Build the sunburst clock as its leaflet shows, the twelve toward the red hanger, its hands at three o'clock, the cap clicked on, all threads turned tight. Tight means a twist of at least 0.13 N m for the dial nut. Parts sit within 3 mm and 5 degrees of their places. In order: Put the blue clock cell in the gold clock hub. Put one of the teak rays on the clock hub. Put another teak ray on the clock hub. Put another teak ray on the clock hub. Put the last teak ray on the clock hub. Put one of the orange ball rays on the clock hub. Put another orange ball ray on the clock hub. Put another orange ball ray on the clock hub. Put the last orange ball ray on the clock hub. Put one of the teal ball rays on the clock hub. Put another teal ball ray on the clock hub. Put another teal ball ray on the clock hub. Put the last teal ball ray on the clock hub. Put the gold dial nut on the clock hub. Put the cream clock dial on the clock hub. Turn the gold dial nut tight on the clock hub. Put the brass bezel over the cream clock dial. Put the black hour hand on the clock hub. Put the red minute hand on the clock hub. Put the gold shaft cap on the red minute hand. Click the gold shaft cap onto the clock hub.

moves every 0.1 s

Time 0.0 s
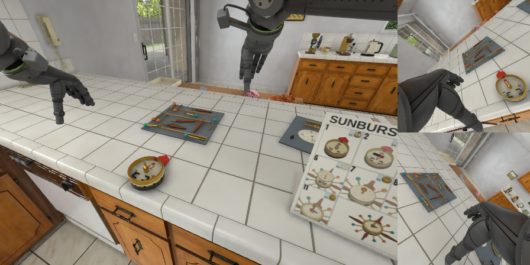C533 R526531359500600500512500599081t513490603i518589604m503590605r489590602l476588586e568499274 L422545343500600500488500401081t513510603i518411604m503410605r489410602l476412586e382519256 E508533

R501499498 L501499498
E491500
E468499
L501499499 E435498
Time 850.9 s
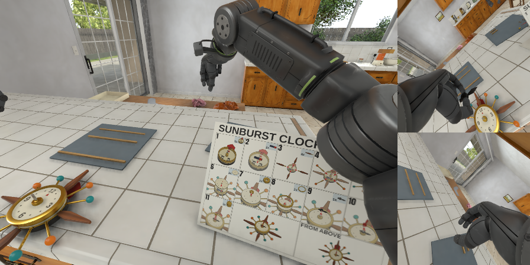C530 R504533380498598520468481593022t513522605i520556606m505557605r492533556l482532550e551526293 L400533319500600500482500402005t515474590i516450592m505463556r492466550l483468545e386516227 E511530

hold
E504500
E522499
E553498
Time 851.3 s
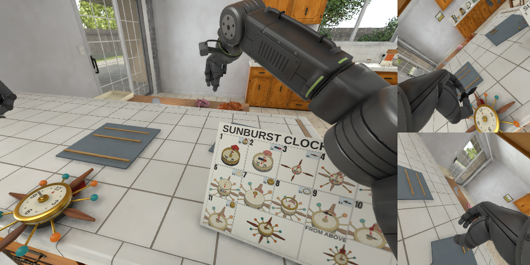C530 R511533380499598520472481594022t513522605i520556606m505557605r492533556l482532550e554526291 L404533323500600500477500403005t515474590i516450592m505463556r492466550l483468545e386516232 E514530

E587497
E613496
E624495
E618495
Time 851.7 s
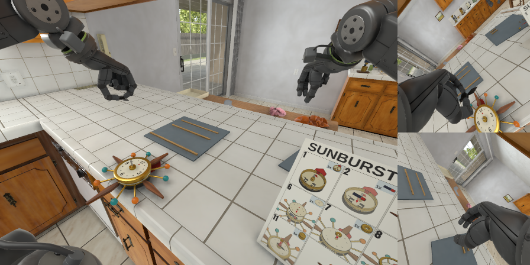C529 R577534358508598518518481596022t513522605i520556606m505557605r492533556l482532550e576526259 L457534355500600500436500424005t515474590i516450592m505463556r492466550l483468545e399517283 E541529

E595496
E560498
hold
hold
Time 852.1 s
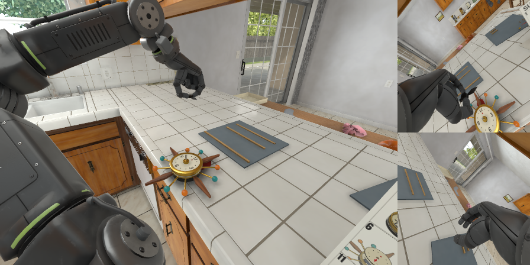C529 R608534333512598515542481589022t513522605i520556606m505557605r492533556l482532550e581526238 L491534362500600500418500443005t515474590i516450592m505463556r492466550l483468545e416517306 E556529

hold
hold
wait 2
L498513504
L496529510
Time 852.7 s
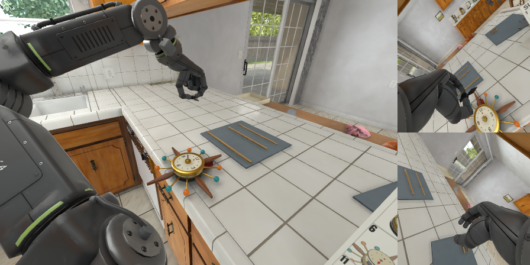C529 R609534331513598515543481588022t513522605i520556606m505557605r492533556l482532550e581526237 L492535362500600500417500444005t515474590i516450592m505463556r492466550l483468545e417517308 E556529

L494549517e491520509
L492562523500501500500e491523510
L491571526e492523511
L490574527e494523512
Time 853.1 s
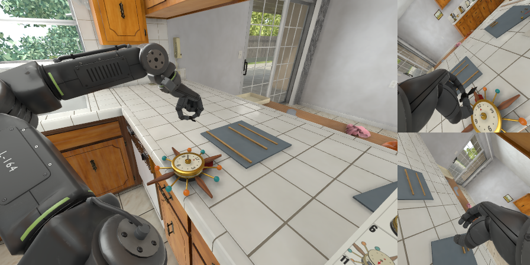C529 R609534331513598515543481588022t513522605i520556606m505557605r492533556l482532550e581526237 L490556371501600500417500444005t515474590i516450592m505463556r492466550l483468545e414524310 E556529

L490575527501501501500e497522514
L490576527e500521516
L491575526e503520518
L491571524501501500500e505519519
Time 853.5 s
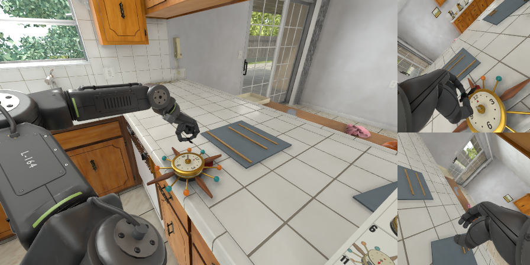C529 R609534331513598515543481588022t513522605i520556606m505557605r492533556l482532550e581526237 L487581380500600500416500445005t515474590i516450592m505463556r492466550l483468545e413531315 E556529

L493560517
L495547509
L497529503
hold
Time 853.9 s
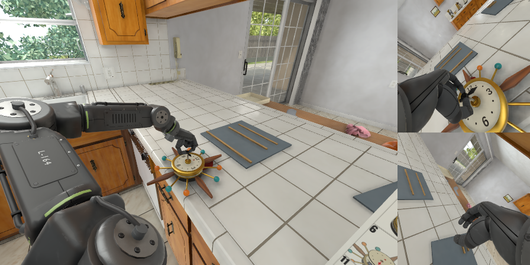C529 R609534331513598515543481588022t513522605i520556606m505557605r492533556l482532550e581526236 L485596383501600500416501446005t515474590i516450592m505463556r492466550l483468545e414536319 E556529

hold
hold
hold
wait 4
R499500497
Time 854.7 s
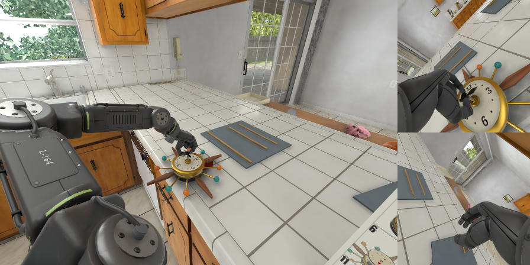C529 R609534331513598515543481588022t513522605i520556606m505557605r492533556l482532550e581526236 L485597383500600500416501446005t515474590i516450592m505463556r492466550l483468545e414536319 E556529

hold
hold
hold
L501500499
L501501499500501500500
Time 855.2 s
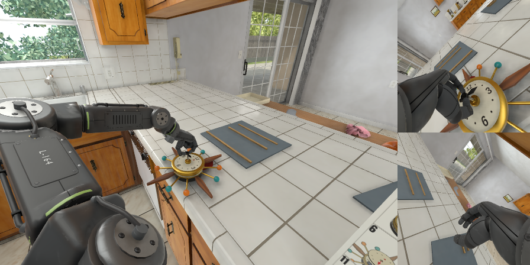C529 R609534331513598515543481588022t513522605i520556606m505557605r492533556l482532550e581526236 L485597383500600500416501446005t515474590i516450592m505463556r492466550l483468545e415536319 E556529

hold
hold
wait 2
L500500498
L500501498
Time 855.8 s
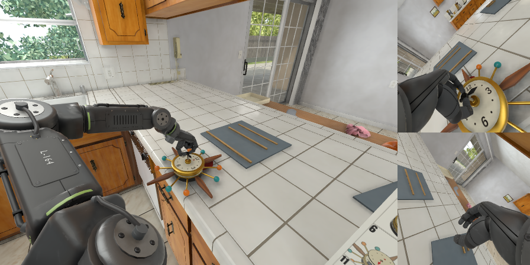C529 R609534331513598515543481588022t513522605i520556606m505557605r492533556l482532550e581526236 L485597384500600500415501447005t515474590i516450592m505463556r492466550l483468545e415536320 E556529

L500502498
L500502499
L500502499
L500502499
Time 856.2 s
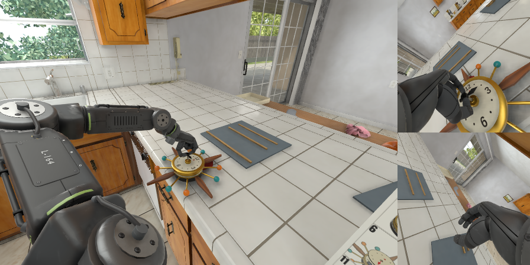C529 R609534331513598515543481588022t513522605i520556606m505557605r492533556l482532550e581526236 L486598384500600500415500447005t515474590i516450592m505463556r492466550l483468545e415536320 E556529

L500503498
L500504498
L500505498
L500506499
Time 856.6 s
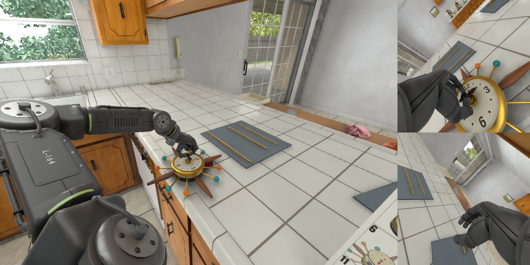C529 R609534331513598515543481588022t513522605i520556606m505557605r492533556l482532550e581526236 L486600383501600500416501447005t515474590i516450592m505463556r492466550l483468545e415537320 E556529

L499506499
L499506499
L499506498
L500506498
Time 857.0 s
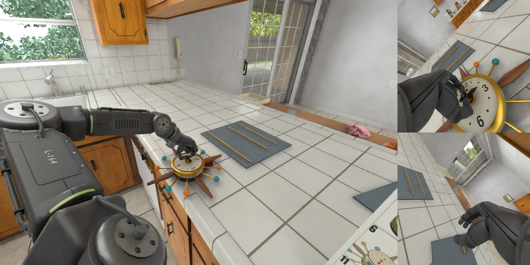C529 R609534331513598515543481588022t513522605i520556606m505557605r492533556l482532550e581526236 L486602384501600500415501447005t515474590i516450592m505463556r492466550l483468545e415537321 E556529

hold
L500502499
hold
hold
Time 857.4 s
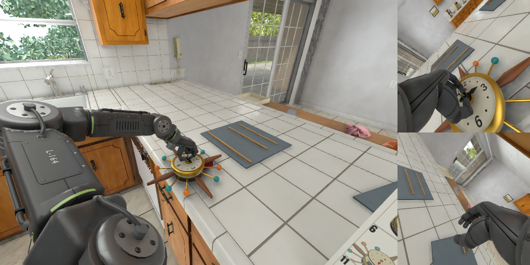C529 R609534331513598515543481588022t513522605i520556606m505557605r492533556l482532550e581526236 L486603383500600500415500447005t515474590i516450592m505463556r492466550l483468545e415537321 E556529

hold
Lt500498499i500502499
Lt500501500i500501500
Li500499500
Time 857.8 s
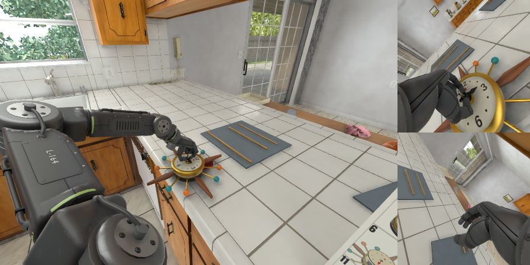C529 R609534331513598515543481588022t513522605i520556606m505557605r492533556l482532550e581526236 L486603384500600500415500447006t515475590i515450592m505463556r492466550l483468545e415537321 E556529

Lt500502500i500498500
Lt500502500i500497500
Lt500503501i500497500
Lt499505501i499493500m500501503r500500502l500500501
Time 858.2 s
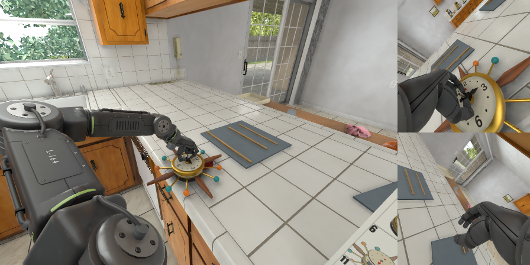C529 R609534331513598515543481588022t513522605i520556606m505557605r492533556l482532550e581526236 L486603384500600500415500447010t515477590i515447592m505463556r492466550l483468545e415537321 E556529

Lt499503500m500501504r500501502
Lm500500505r500501503l500499503
Lm500500504
Lr500500502l500500502
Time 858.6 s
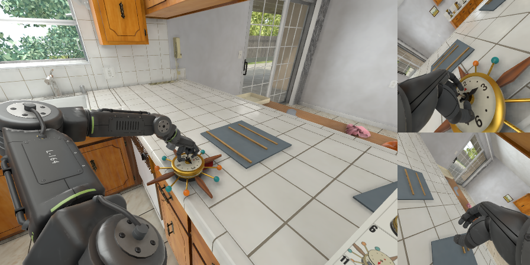C529 R609534331513598515543481588022t513522605i520556606m505557605r492533556l482532550e581526236 L486603384500600500415500447015t514480590i514441592m505463561r492467553l482467548e415537321 E556529

Lr500500502
L500496498m500500501l500500502
L500491498
L500483498r500500501
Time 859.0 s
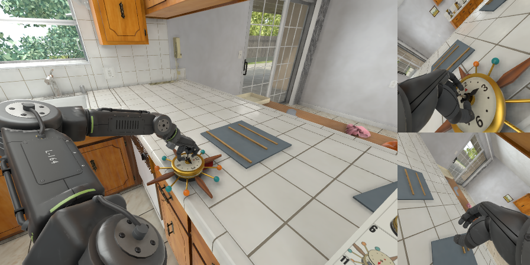C529 R609534331513598515543481588022t513522605i520556606m505557605r492533556l482532550e581526236 L486602383500600500416500447015t514480590i514441592m505463562r492467555l482467550e415537321 E556529

L500473498
L500467498
L500464499
L499469499
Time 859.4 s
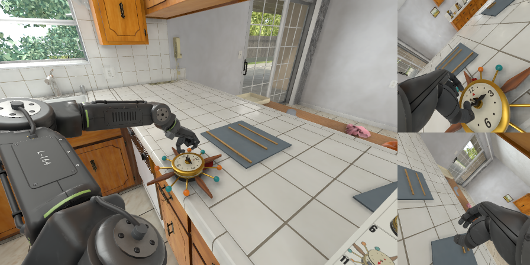C529 R609534331513598515543481588022t513522605i520556606m505557605r492533556l482532550e581526236 L486593383500600500416500446015t514480590i514441592m505463562r492467555l482467550e414536319 E556529

L499480499
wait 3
L500499498
hold
hold
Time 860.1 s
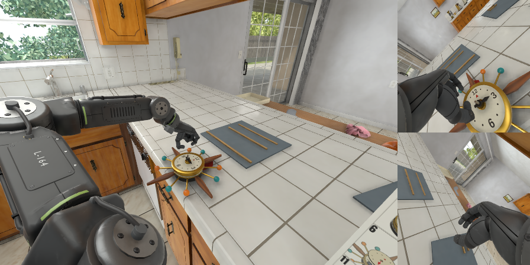C529 R609534331513598515543481588022t513522605i520556606m505557605r492533556l482532550e581526236 L486588383500600500416501447015t514480590i514441592m505463562r492467555l482467550e414535319 E556529

R500501483
R501504467
R503508446e540498440
R504511431e541499427
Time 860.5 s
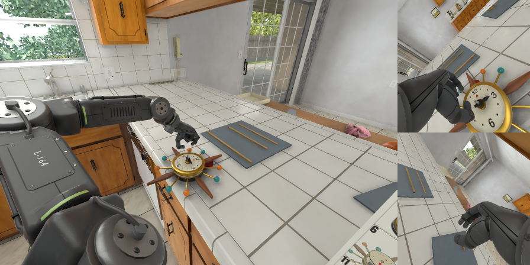C529 R610535323514598516543480588022t513522605i520556606m505557605r492533556l482532550e590527226 L486589383501600500415500447015t514480590i514441592m505463562r492467555l482467550e414535318 E556529

R503514422e537502421
R503515419e529505420
R502515419e519503419
R503515418e512506420
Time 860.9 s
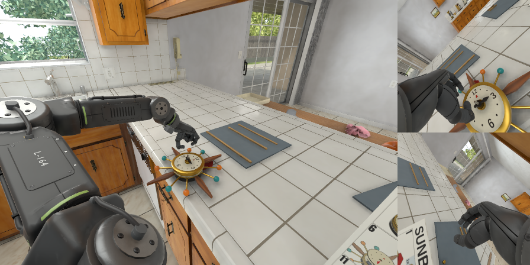C529 R611539299514598516543479588022t513522605i520556606m505557605r492533556l482532550e600527200 L486588384501600500415501447015t514480590i514441592m505463562r492467555l482467550e414535319 E556529

R503514418e507511421
R503514417e502517423
R503514418e497521425
R503514418e491524426
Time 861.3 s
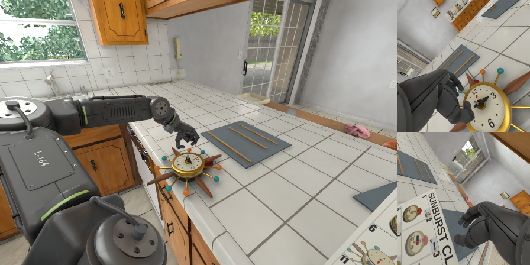C529 R613544273514598516543479588022t513522605i520556606m505557605r492533556l482532550e602532174 L486588384501600500415501447015t514480590i514441592m505463562r492467555l482467550e414535319 E556529

R503514418
R504514418
R504514418
R504514418
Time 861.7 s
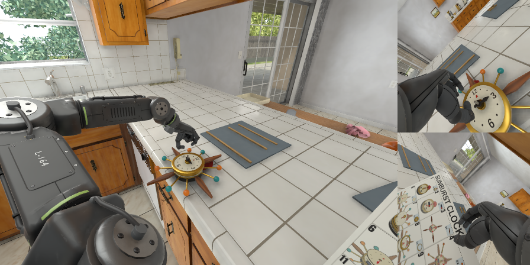C529 R615549247513598516543479588022t513522605i520556606m505557605r492533556l482532550e596542151 L486589384501600500415501447015t514480590i514441592m505463562r492467555l482467550e414536319 E556529

R503514419
R503514419
R503514419
R503514419
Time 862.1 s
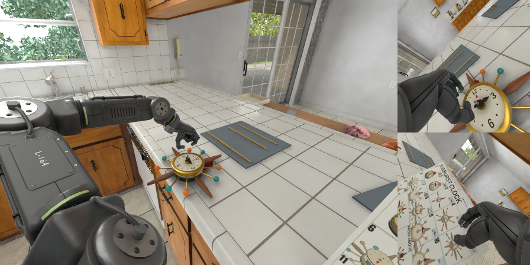C529 R616554222513598516543480588022t513522605i520556606m505557605r492533556l482532550e583553132 L486589384500600500415500447015t514480590i514441592m505463562r492467555l482467550e414536320 E556529

R503514419
R503514419
R503514420e446521471
R503513422e447510476
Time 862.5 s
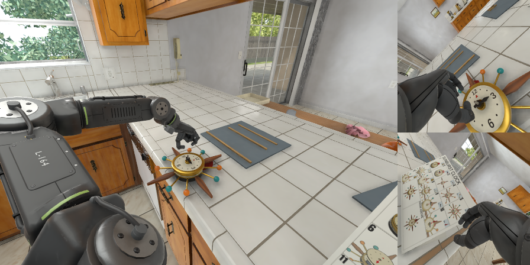C529 R618558196513598516543480588022t513522605i520556606m505557605r492533556l482532550e566562120 L486589384500600500415501447015t514480590i514441592m505463562r492467555l482467550e414536320 E556529

R503511433e454499482
R502508447e463492487
R501504467e476491492
Re488495497
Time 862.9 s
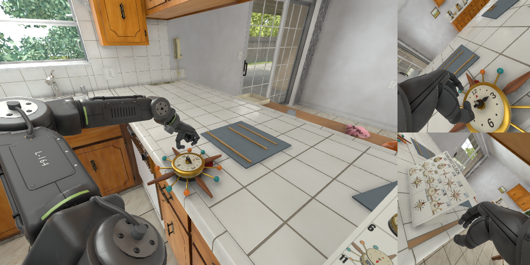C529 R619561178513598516543480588022t513522605i520556606m505557605r492533556l482532550e553561115 L486588384501600500415501447015t514480590i514441592m505463562r492467555l482467550e414536320 E556529

hold
R500500498
hold
hold
hold
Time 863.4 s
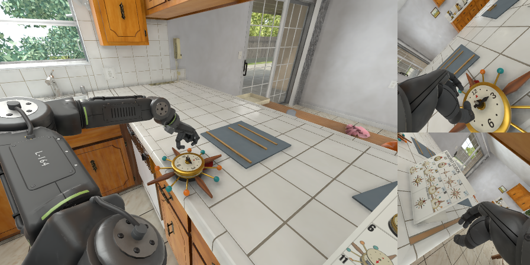C529 R619562176513598515543481588022t513522605i520556606m505557605r492533556l482532550e552561114 L486589384500600500415501447015t514480590i514441592m505463562r492467555l482467550e414536320 E556529

hold
hold
R500500501
R500500502
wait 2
R500500500
hold
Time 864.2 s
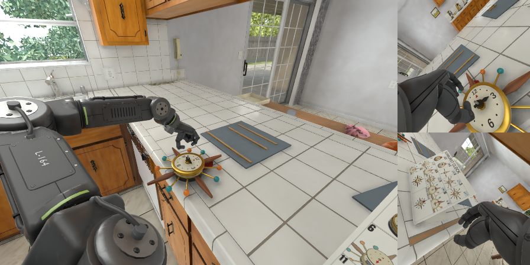C529 R619562176513598515543481588022t513522605i520556606m505557605r492533556l482532550e552561114 L486589384500600500415501447015t514480590i514441592m505463562r492467555l482467550e414536320 E556529

hold
R500499499 L500499500
R500496500e500496500 L500495500
R500490500e500490500 L500490500e500491500
R499484500e500484500 L499484499e500484499
R499478499e500479500 L499478499e500479499
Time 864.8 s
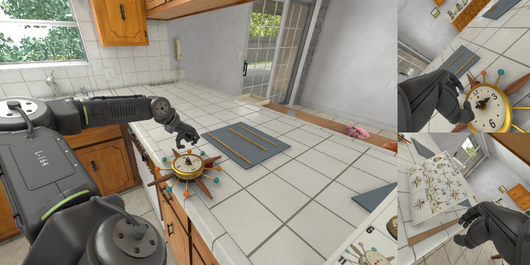C529 R619561176513598515543481588022t513522605i520556606m505557605r492533556l482532550e552560114 L486588384500600500415500447015t514480590i514441592m505463562r492467555l482467550e414535320 E556529

R499472499e502476500 L499472499e500476499
R500470499e503474501 L500469500e500475500
R500470500e502473501 L500469500e500474500
R500471500e501473500 L500471500e500473500
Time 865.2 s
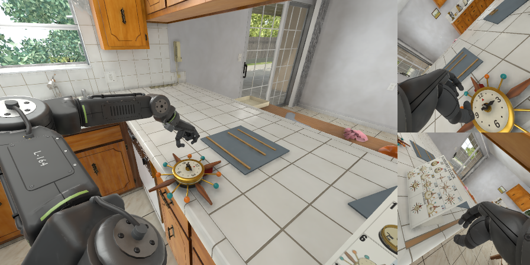C529 R619560176513598515543481588022t513522605i520556606m505557605r492533556l482532550e553560114 L486586384500600500416501447015t514480590i514441592m505463562r492467555l482467550e414535320 E556529

R500472500e500473500 L500473500e500473500
R500474499e500474500 L499474500e500473500
R499473499e500473500 L499473500e500473500
R499474499e499473500 L500474499e500473500
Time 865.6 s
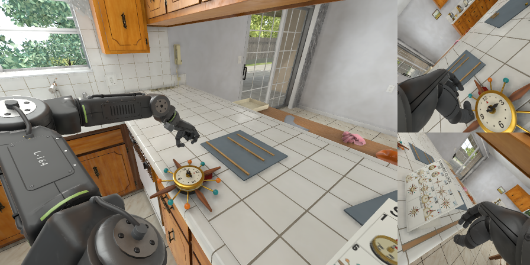C529 R619560176513598515543481588022t513522605i520556606m505557605r492533556l482532550e553560114 L486586384500600500415501447015t514480590i514441592m505463562r492467555l482467550e414535320 E556529

R499473500e500473500 L500473499e500473500
R500474500e500473500 L500473499e500473500
R500472500e501473500 L500472500e500473500
R500473500e500473500 L500473500e500473500
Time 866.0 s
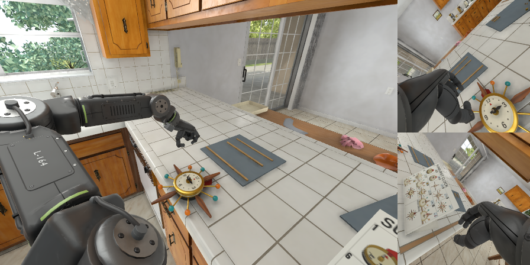C529 R619560176513598515543481588022t513522605i520556606m505557605r492533556l482532550e553559114 L486587384500600500415500447015t514480590i514441592m505463562r492467555l482467550e414534320 E556529

R500472499e500473500 L499472500e500473500
R500474499e499473500 L499474500e500473500
R499473499e499473500 L499473500e500473500
R499473500e499473500 L500473499e500474500
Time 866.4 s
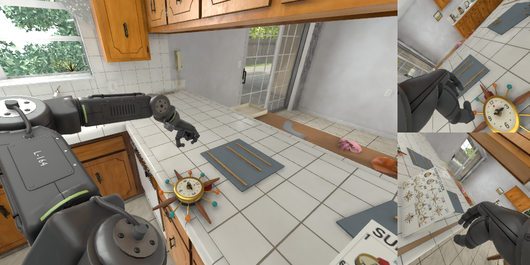C529 R619560176513598515543481588022t513522605i520556606m505557605r492533556l482532550e553560114 L486587384500600500415501447015t514480590i514441592m505463562r492467555l482467550e414535320 E556529

R499473500e500474500 L500473499e500474500
R500474500e500474500 L500474499e500474500
R500475500e500474500 L500474500e500474500
R500474499e500474500 L499474500e500474500
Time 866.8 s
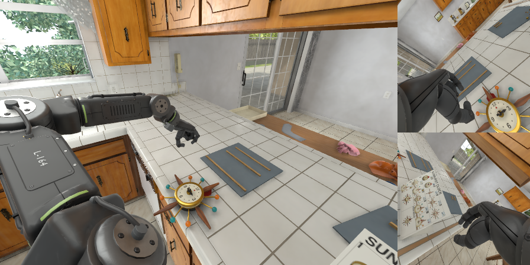C529 R619560176513598515543481588022t513522605i520556606m505557605r492533556l482532550e553560114 L486586384500600500415501447015t514480590i514441592m505463562r492467555l482467550e414535320 E556529

R499475499e500474500 L499475500e500474500
R499475499e499474500 L499475500e500474500
R499478500e498475499 L500477499e500475500
R500482500e497477499 L500482499e500477501
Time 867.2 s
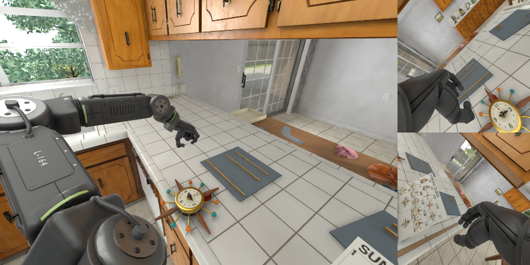C529 R619560176513598515543481588022t513522605i520556606m505557605r492533556l482532550e553559114 L486587384500600500415501447015t514480590i514441592m505463562r492467555l482467550e414534320 E556529

R500488500e498484499 L500488499e500484501
hold
hold
hold
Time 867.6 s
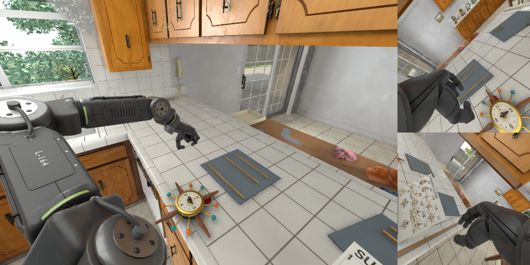C529 R619562176513598515543481588022t513522605i520556606m505557605r492533556l482532550e552561114 L486589384500600500415501447015t514480590i514441592m505463562r492467555l482467550e414535320 E556529

hold
B499499501
B498494503
B495486506
B493478510
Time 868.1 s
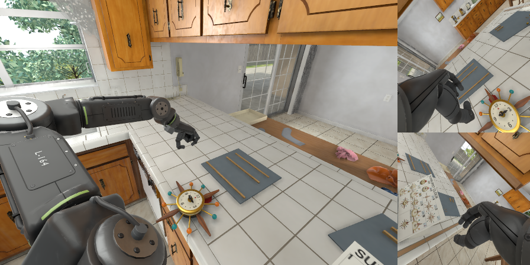C529 R619561176513598515543481588022t513522605i520556606m505557605r492533556l482532550e553560112 L486589384501600500415500447015t514480590i514441592m505463562r492467555l482467550e415535318 E556529

B490471514
B488463517
B486457520
B484451523
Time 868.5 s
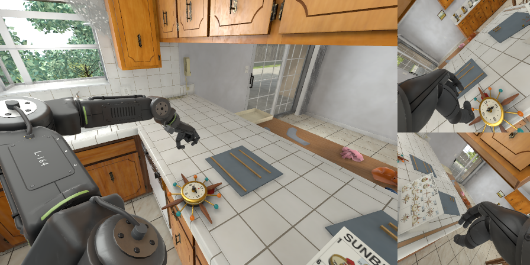C529 R620562176513598515543481588022t513522605i520556606m505557605r492533556l482532550e552561114 L486588384500600500415501447015t514480590i514441592m505463562r492467555l482467550e415535319 E556529

B482446525
B481442527
B480439529
B479436530
